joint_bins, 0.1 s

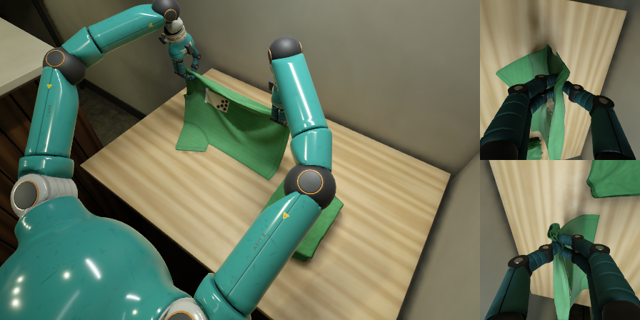R joints 142 43 -75 57 95 -100 -135, 659 -79 998, 22 1 -98, -98 -1 -22, 0, tips 0 -6 142, 12 6 145, -12 6 145. L joints 152 67 -104 64 -69 89 25, 662 290 998, 22 0 -98, 98 0 22, 1, tips 0 10 144, 12 -8 145, -12 -9 145. Torso joints 294. Base. Camera 92 -351 1578, 49 39 -78, 60 -80 -2

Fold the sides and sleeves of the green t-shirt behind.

130 128 128 127 127 128 128 0 128 128 128 128 128 128 128 128 128 131 127 125 127 130 127 127 0 128 128 128 128 128 128 128 128 128 128 128 128 128
